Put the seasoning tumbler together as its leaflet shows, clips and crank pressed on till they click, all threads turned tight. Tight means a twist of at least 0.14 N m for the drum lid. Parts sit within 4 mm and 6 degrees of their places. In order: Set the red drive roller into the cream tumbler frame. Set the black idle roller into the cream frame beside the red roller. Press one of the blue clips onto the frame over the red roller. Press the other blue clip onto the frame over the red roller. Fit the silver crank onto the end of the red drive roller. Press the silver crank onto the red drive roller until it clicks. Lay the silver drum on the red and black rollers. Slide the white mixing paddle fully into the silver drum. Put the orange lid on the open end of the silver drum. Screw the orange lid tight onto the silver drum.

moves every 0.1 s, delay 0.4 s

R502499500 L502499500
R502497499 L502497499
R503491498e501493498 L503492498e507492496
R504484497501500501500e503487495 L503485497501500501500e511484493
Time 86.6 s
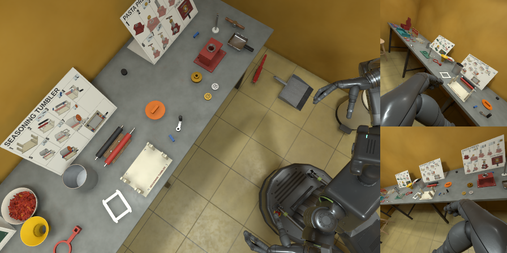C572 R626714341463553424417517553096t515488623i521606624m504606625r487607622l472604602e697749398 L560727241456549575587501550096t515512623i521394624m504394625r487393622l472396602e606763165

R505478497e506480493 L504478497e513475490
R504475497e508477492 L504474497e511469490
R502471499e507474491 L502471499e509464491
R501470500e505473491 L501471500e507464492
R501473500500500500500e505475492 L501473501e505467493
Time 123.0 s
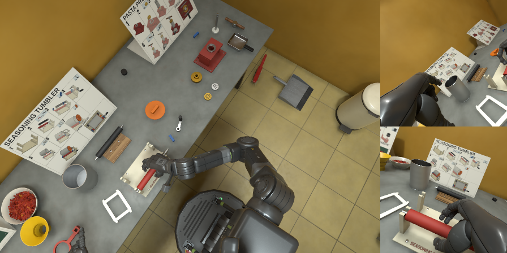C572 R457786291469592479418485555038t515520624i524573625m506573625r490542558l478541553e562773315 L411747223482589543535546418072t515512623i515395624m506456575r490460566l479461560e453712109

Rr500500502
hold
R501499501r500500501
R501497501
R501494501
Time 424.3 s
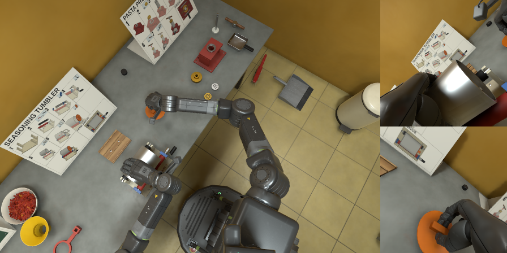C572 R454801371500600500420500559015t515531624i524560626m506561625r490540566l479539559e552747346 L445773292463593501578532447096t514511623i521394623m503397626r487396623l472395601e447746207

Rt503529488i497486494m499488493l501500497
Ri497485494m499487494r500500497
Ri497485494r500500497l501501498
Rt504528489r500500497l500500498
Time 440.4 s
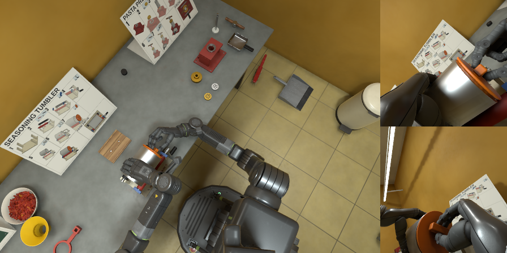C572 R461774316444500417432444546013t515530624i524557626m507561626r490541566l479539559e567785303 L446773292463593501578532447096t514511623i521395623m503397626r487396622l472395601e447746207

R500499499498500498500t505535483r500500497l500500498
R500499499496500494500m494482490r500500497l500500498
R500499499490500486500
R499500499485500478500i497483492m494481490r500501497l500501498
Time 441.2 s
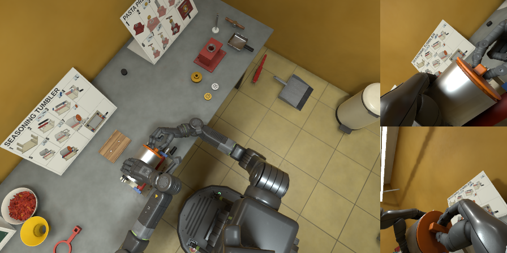C572 R461774315444500417427452549010t514533624i523556625m511559625r490540559l479540553e570785304 L446773292463593501578532447096t514511623i521395623m503397626r487396622l472395601e447746207

R499498498476500465500
R499498498475500465500t507535483m494480489r500501499
R499498499475500465500
R500499499475500465500
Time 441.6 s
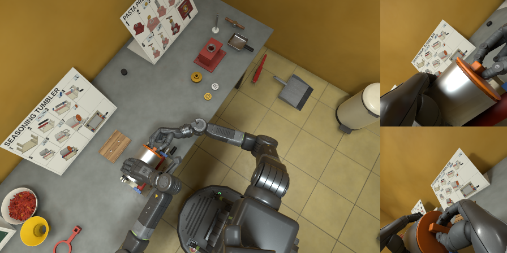C572 R461774315444500417417500556009t514533624i525556625m511559625r490541557l479541552e582774320 L446773292463593501578532447096t514511623i521395623m503397626r487396622l472395601e447746207

R500499500475501465500
R499499500475501465500t508535483
R499499500475500465500
R499499500476500465500e475492507
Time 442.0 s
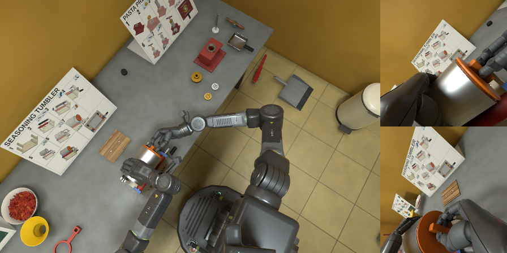C572 R461774315445500417429553547009t514533624i525556625m509559625r490542556l478542551e582748344 L446773292463593501578532447096t514511623i521395623m503397626r487396622l472395601e447746206

R499498500475500465500
R499498500475500465500
R498499500475500465500
R498499500475500466500t509536483i495485494m496479489
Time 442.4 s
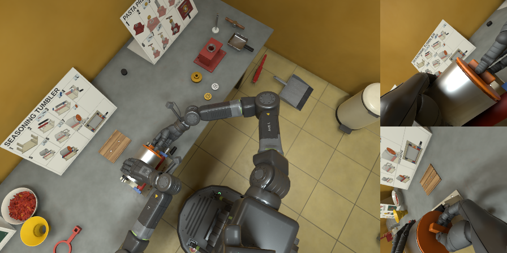C572 R461774315444500417464590524010t514533624i525556625m509559625r490543556l478542551e574738351 L446773292463593501578532447096t514511623i521395623m503397626r487396622l472395601e447746207

R498499500475500466500
R498499500475500466500
R498499500476500467500t506535483i498481492m500484491
R498499500478500470500
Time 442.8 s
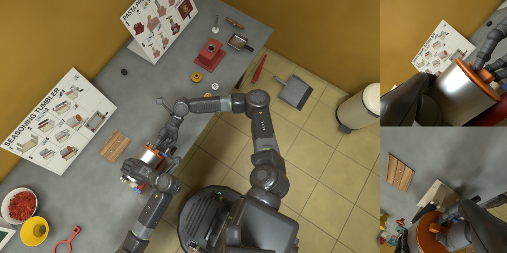C572 R461774315444500417510599494010t514533624i525556625m509559625r490543556l478542551e563737352 L446773292463593501578532447096t514511623i521395623m503397626r487396622l472395601e447746207

R498499500483501477500t504535483i497480491m503486492
R498500501488501484500
hold
Rt503535483i495481492m499482490
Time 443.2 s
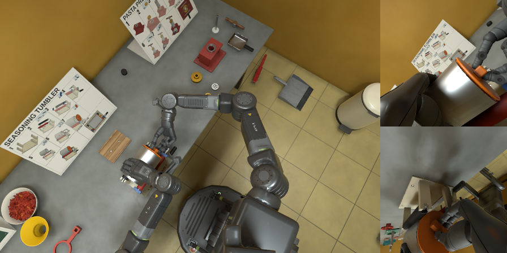C572 R461774315444500417552578466009t518533624i523559626m502557625r490543556l478542551e551739350 L446773292463593501578532447096t514511623i521395623m503397626r487396622l472395601e448746207

R498501501499501500500
hold
Rt503533485m498482491
Rt501517494i500491496m499491496
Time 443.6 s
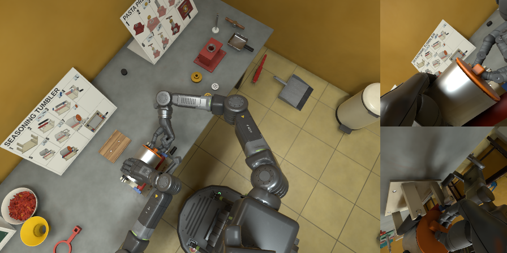C572 R461774315445501417569557455010t517533624i525558626m507559625r490543556l478542551e544741348 L446773292463593501578532447096t515511623i521395623m504397626r487396622l472395601e448746207

R498500500t501500500i501500500m499500500
Rt500499500i500501500m499501500
Rt500499500i499501500m500501500
Rt500498500i499501500m500501500
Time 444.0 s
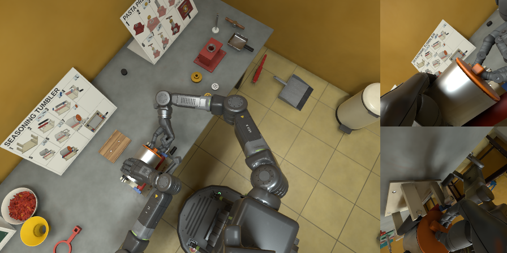C572 R461774315444501417569556454010t516534624i521558626m508558625r490543556l478542551e544741348 L446773292463593501578532447096t515511623i521395623m504397626r487396622l472395601e448746207

Rt500497499i499502499m500502499
Rt500493500i500508499m499508499r500498503l500500502
Rt499495500i502508499m499508499r500498506l500499503
Ri502505500m499505500r500499505l501497504 Lt503474504i499518504
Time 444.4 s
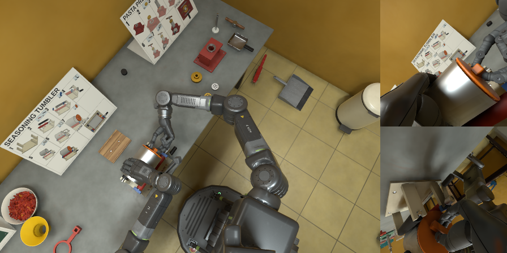C572 R461774315444501417569556454014t516532624i522561626m508561626r490543556l478542551e544741348 L446773292463593501578532447096t514511623i521395623m503397626r487396622l472395601e447746207

Ri501500500m499500500r500500503l501498505
R501499500m500499500r500500502l500500503
R501499501i500499500r500500502l500500503
R504500505503500504500r500500502
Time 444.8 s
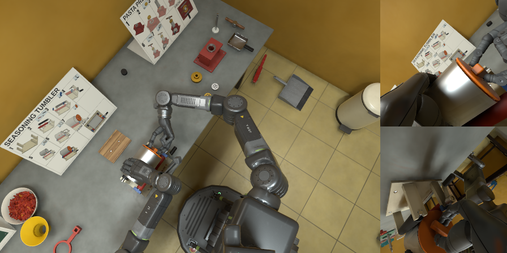C572 R460774315444500417568557454027t516526624i522568625m507568625r490541559l478541553e544741348 L446773292463593501578532447096t514511623i521395623m503397626r487396622l472395601e447746207

R507500509508500511500r500500502e515492507
R508499511517500523500r500500502l500500501
R507499508526500536500r500500502
R504499504532500545500
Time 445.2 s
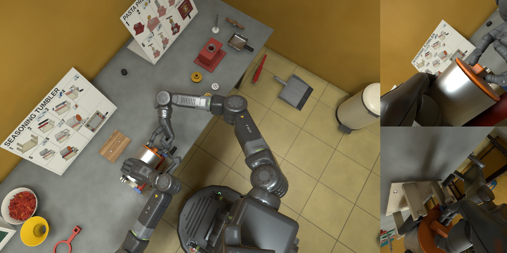C572 R461774315444500417568557454028t515525624i523568625m506568625r490541563l478540557e544741348 L446773292463593501578532447096t514511623i520395623m503397626r487396622l472395601e447746207

R502499501535500548500
R500498500535500549500
R500499499535500549500
R500499499534500547500
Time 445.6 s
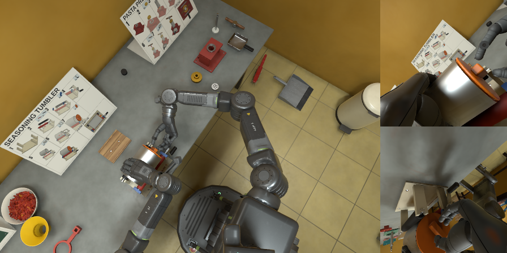C572 R463774319444500417548581467028t515525624i523568625m506568625r490541565l478539559e553738351 L446773292463593501578532447096t514511623i520395623m503397626r487396622l472395601e447746207

R500499499532500545500
R499499499530500543500
R499500499529501541500
R498499499528501540500
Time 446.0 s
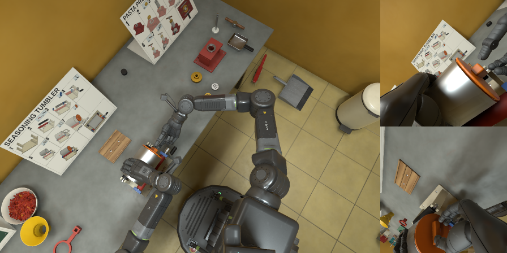C572 R463774319444500417486599509028t515525624i523568625m507568625r490541566l478539559e572736352 L446773292463593501578532447096t514511623i520395623m503397626r487396622l472395601e447746207

R499499499528500540500
R500500501529500542500e502583430
R500501501531501544500
R499501499533501547500
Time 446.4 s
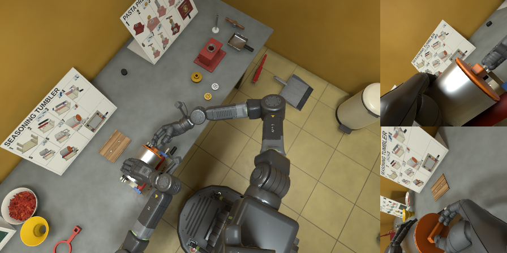C572 R463774319445500417435563543028t515525624i523568625m507568625r490541566l478539559e583742347 L446773292463593501578532447096t514511623i520395623m503397626r487396622l472395601e447746207

R497500495530501543500e455547439
R494499490524501535500e458526462
R492499488516500523500
R492499489
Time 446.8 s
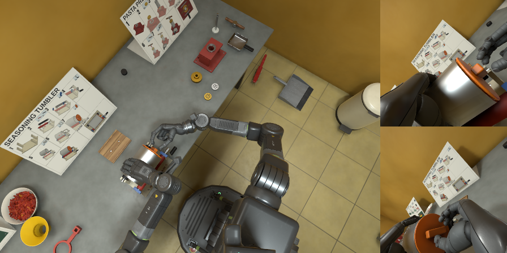C572 R463774320445500417417501555028t515525624i523568625m507568625r490541566l478539559e584771324 L446773292463593501578532447096t515511623i520395623m503397626r487396622l472395601e447746206

R494499493
R497500496
hold
R499499499
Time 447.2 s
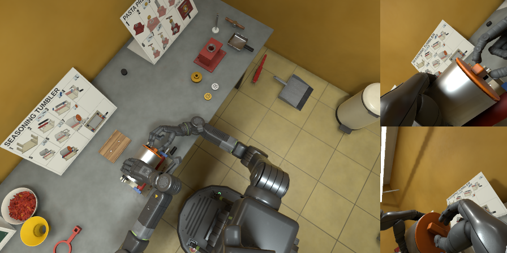C572 R462774317444500417430446548028t515525624i523568625m506568625r490541566l478539559e570784306 L446773292463593501578532446096t515511623i520395623m503397626r487396622l472395601e447746207

hold
Rt500502500i500497500m500498500
Rt500504500i500495500m500496500
Rt500504500i500495500m500496500
Rt500504500i500495500m500496500
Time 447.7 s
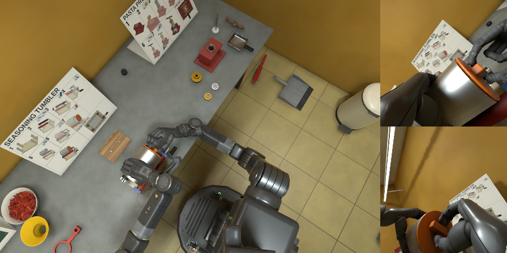C572 R461774315444500417431444546028t515525624i523568625m507568625r490541566l478539559e568784305 L446773292463593501578532447096t515511623i520395623m503397626r487396622l472395601e448746207

Rt499504500i500495500m500496500
Ri500495500m500496500
Rt500499500i500495500m500496500
Ri500499500m500496500
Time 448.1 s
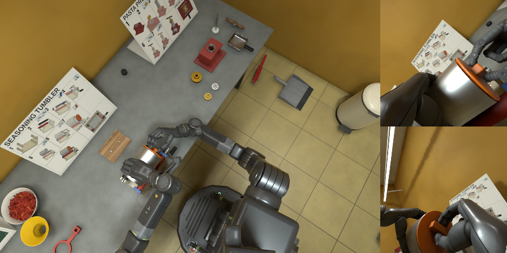C572 R460774315444500417431444546020t516529624i523563625m506564625r490541566l478539559e568784305 L446773292463593501578532447096t515511623i520395623m503397626r487396622l472395601e447746207

Rm500495500
Rt500502500i500497499m499500500
Rt502520494i498488496m499492496r500500499l501500499
Rt504537484i496480492m499484491r500500497l501500497
Rt506545474i495475488m499478487
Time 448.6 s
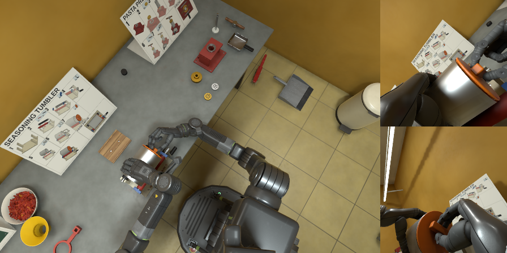C572 R460774315444500417431444546015t515529624i524559626m507559625r490541566l478539559e568784305 L446773292463593501578532447096t515511623i520395623m503397626r487396622l472395601e447746207

Ri496475487r500500497l501500497
Rt507544474i496473487m498478487r500500497
R499500499499500498500i495474487l500500498 Lt502474504i501518504r499507501
R499500499497500494500t506544474r500500497l500500498
R500499499491500487500
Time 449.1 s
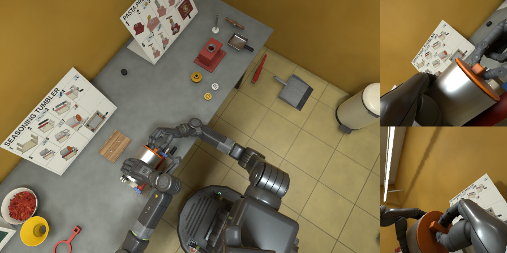C572 R460774315444500417431444546009t515533624i523557626m506558625r490540563l479539557e568784305 L446773292463593501578532447096t515511623i520395623m503397626r487396622l472395601e447746207

R499500499486500479500r500501497l500501498
R499500499480500472500
R499500499478500468500e534468546
R499499498476500466500r499501498l500501499
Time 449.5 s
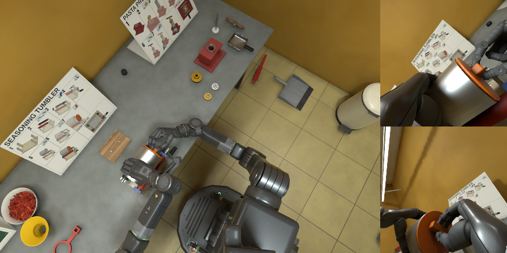C572 R460774315444500417430447547009t515533624i524557626m506558625r490540560l479539554e569784305 L446773292463593501578532447096t514511623i521395623m503397626r487396622l472395601e447746207

R499499498476500465500
R499499498475500465500
R499499498475500465500
R499499498475500465500
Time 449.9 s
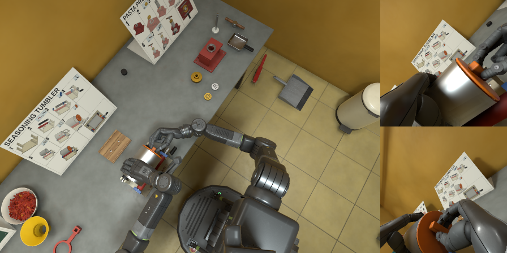C572 R460774315444500417417491556009t515533624i524557626m506558625r490541557l479540552e579778315 L446773292463593501578532447096t514511623i521395623m503397626r487396622l472395601e447746207

R499499499476500465500
R499499499476500465500
R499499499475500465500
R499499499475500465500
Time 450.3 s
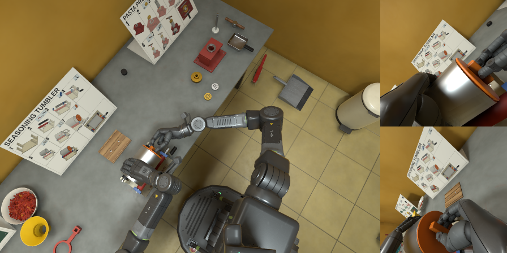C572 R460774315444500417426546550009t514533624i524557626m506558625r490542556l478541551e583753341 L446773292463593501578532447096t514511623i521395623m503397626r487396622l472395601e447746206

R499499499475500465500
R499499499475499465500
R499498499475499465500e470499503
R499498499475500465500
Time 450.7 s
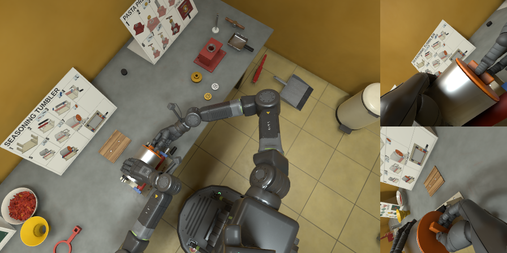C572 R460774315444500417458586528009t514533624i524557626m506558625r490542556l478541551e575735352 L446773292463593501578532447096t514511623i521395623m503397626r487396622l472395601e447746206

R499498499475500465500t509545474r500501499l500501499
R499498500475500466500
R498499499476500468500
R498499500479500472500 Lt501474504i500518504r501507502
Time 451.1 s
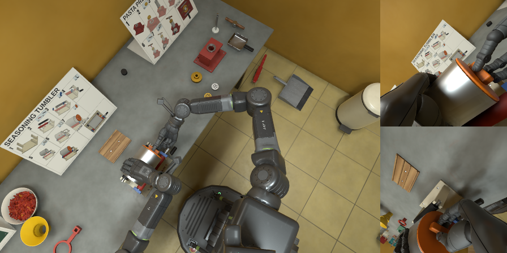C572 R461774315444500417503600498009t514533624i524557626m506558625r490542556l478541551e566734353 L446773292463593501578532447096t514511623i521395623m503397626r487396622l472395601e447746207

R498498500482500476500
R499498499485500481500
R499498499487500484500
R499498499488500485500t513544474m498475485
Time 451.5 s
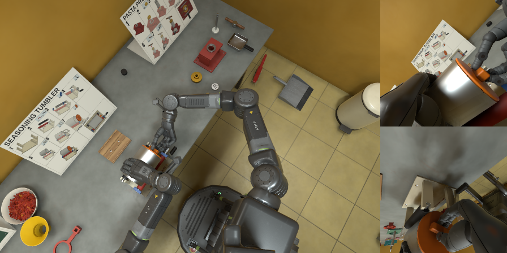C572 R461774314444501417546584470009t513533624i523556625m506559625r490543555l478542551e554735352 L446773292463593501578532447096t515511623i521395623m503397626r487396622l472395601e447746207

R499498499488500486500
R499498499488501486500e485502495
R499498499489501486500t516544474m497473485
R499497500489501486500
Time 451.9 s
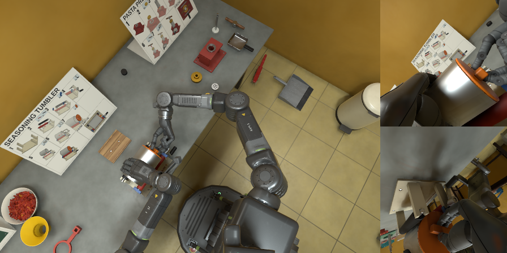C572 R461774314444501417565563457009t510534623i523555625m507560625r490543555l478542550e546737350 L446773292463593501579532447096t514511623i521395623m503397626r487396623l472395601e447746207

R499498500490500488500
R499498500491501491500t518544473m497473484
R499498500494501493500
R499498500496501496500
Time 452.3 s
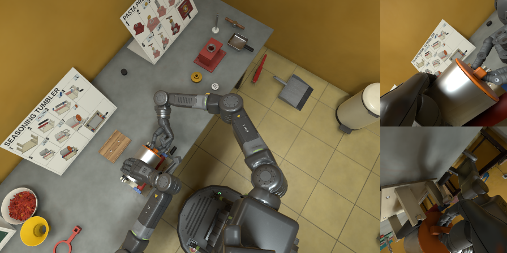C572 R461774314444501417574545451008t509534623i523554625m508561626r490543555l478542550e540738348 L446773292463593501579531447096t514511623i521395623m503397626r487396623l472395601e448746207

hold
Rt520545472m497472483
hold
hold
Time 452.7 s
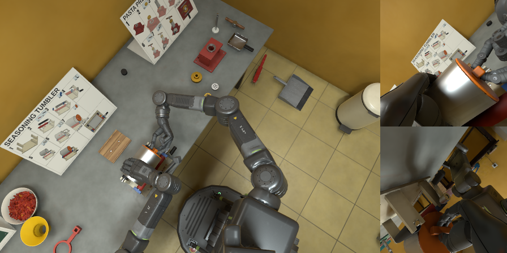C572 R461774314445501417580529447008t508534623i523553625m508561626r490543555l478542550e537739346 L446773292464593501579531447096t514511623i521395623m503397626r487396623l472395601e448746207

R499498500499501501500t521545472m497471483
R499498500500501503500
R499498500502501505500
R499498500504501507500
R499498500505501508500
R499498500505501509500
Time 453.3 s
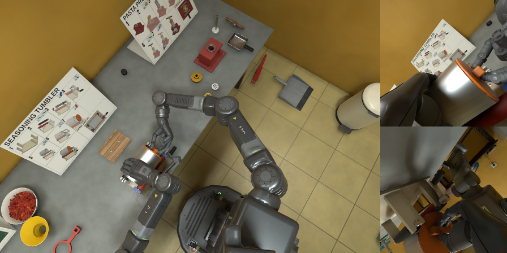C572 R461774314445501417580529447009t509534623i523553625m507561626r490543555l478542550e536739346 L445773292464593501579531447096t514511623i521395623m503397626r487396623l472395601e448746207

R498498500504501507500
R498498500502501505500
Rt519545471i495475486
hold
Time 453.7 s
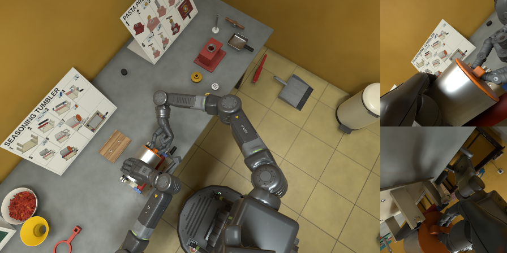C572 R461774314445501417577538449009t510533624i524554625m507561626r490543555l478542550e538739347 L446773292464593501579531447096t514511623i521395623m503397626r487396623l472395601e448746207

hold
Rt511525490i498487494m499485493
Rt500500501i501500500m500499500
Rt500499500i500501500m500501500
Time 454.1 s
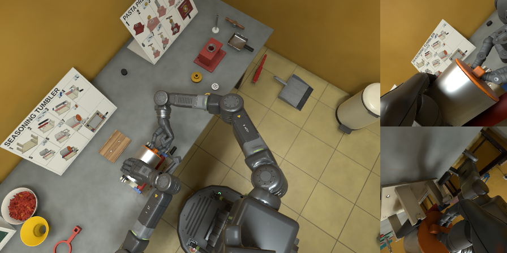C572 R461774314444501417574546451009t512533624i523555625m507560625r490543555l478542550e540738348 L445773292464593501579531447096t514511623i521395623m503397626r487396623l472395601e448746207

Rt500499500i499501500m499501500
Rt501498499i499501499m499501499
R499499498t501497499i500501499m500501499 Lt503474504i499518504r500506501
Rt502493500i500509499m500506499r500499504l501498503
Rt502491501i500514499m499511499l500499503
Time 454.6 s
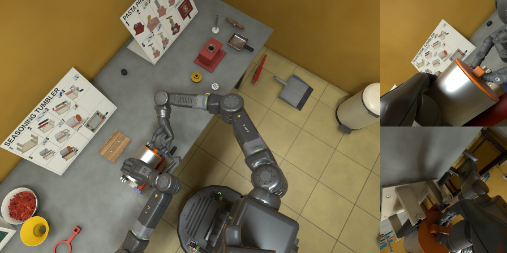C572 R461774315444501417574546451014t511532624i524558626m507563626r490543555l478542550e540738348 L446773292463593501579532447096t514511623i521395623m503397626r487396623l472395601e448746207

Rt502493501i500511500r500498507l501498506
Ri500505501m500503500r500499504l500499503
Rt501499500m500498500
Rt501500500i500499500r500500502l500500502
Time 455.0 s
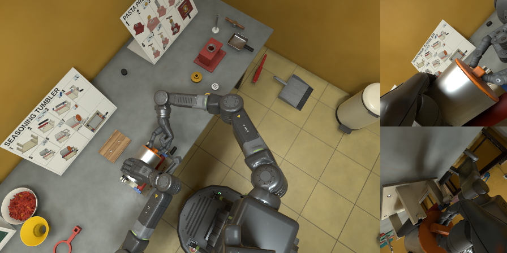C572 R460774315444500417573546450024t513527624i523564625m507568625r490542558l478541552e540738348 L446773292463593501578532447096t514511623i520395623m503397626r487396622l472395601e448746207

Rm500498500
Rr500500502
Rr500500502l501500502
R501499500
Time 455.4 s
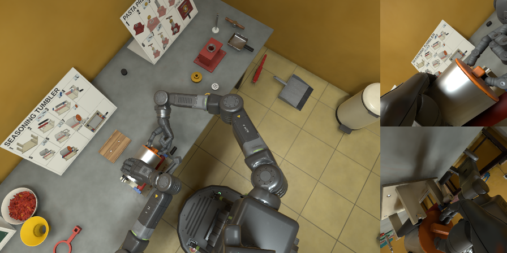C572 R460774315444500417573546450035t515522624i523572626m506572625r490540563l478540556e540738348 L446773292463593501578532447096t514511623i520395623m503397626r487396622l472395601e448746207

R504499504
R507499509
R511497515
R515494521
R516492522
R514491519
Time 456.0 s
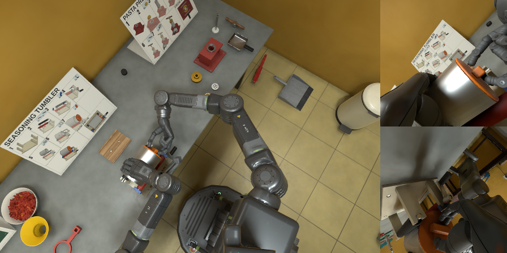C572 R461774315444500417574546450034t515522624i523571625m506571625r490540566l479540559e541738348 L446773292463593501578532447096t514511623i520395623m503397626r487396622l472395601e448746207

R509493512
hold
hold
R500499499
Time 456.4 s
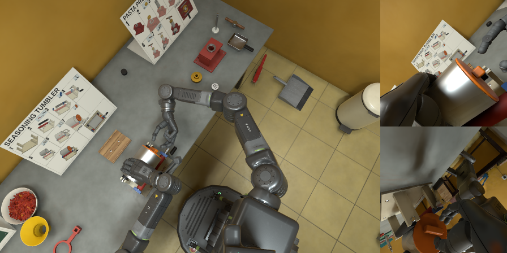C572 R466773323444500417573546450034t515522624i523571625m506571625r490540566l479540559e544737349 L446773292463593501578532447096t514511623i520395623m503397626r487396622l472395601e448746207

hold
hold
hold
hold
L499505497
